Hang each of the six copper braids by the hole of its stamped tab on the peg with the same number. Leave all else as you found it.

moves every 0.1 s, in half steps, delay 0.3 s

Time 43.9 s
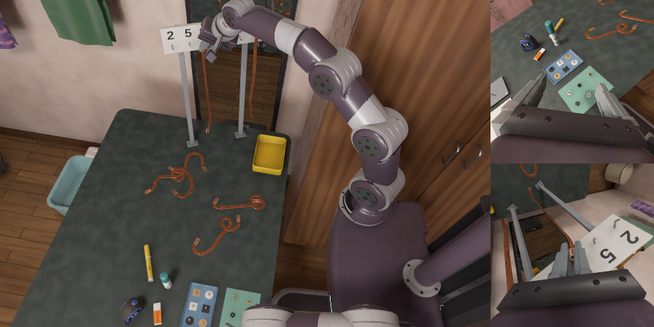C556 R478672464458579544411454498012e554630393 L509764299440563549578532554094e517664271

hold
hold
hold
hold
hold
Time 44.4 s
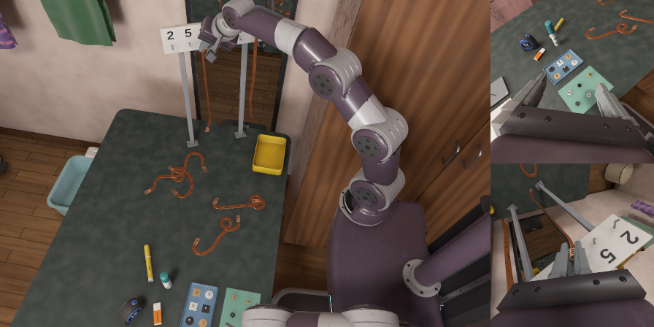C556 R478672464458579544411454498012e554630393 L509764299440563549578532554094e517664271

hold
hold
hold
hold
hold
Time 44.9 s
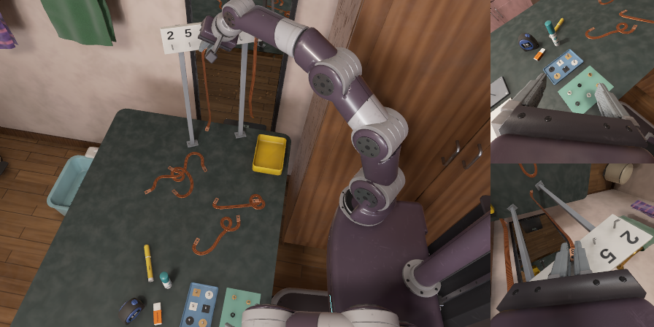C556 R478672464458579544411454498012e554630393 L509764299440563549578532554094e517664271

R501498498500498500514
hold
hold
hold
R505496494
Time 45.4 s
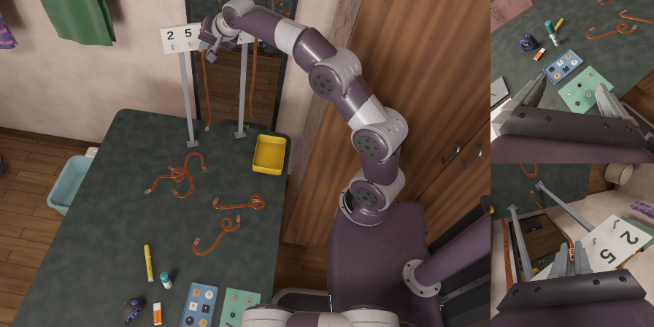C556 R477672464458580544411454497026e554630393 L509764299440563549578532554094e517664271

R507494488
R508494477
R511494461499500502500
R512496444497498503500
R515504426493496504500
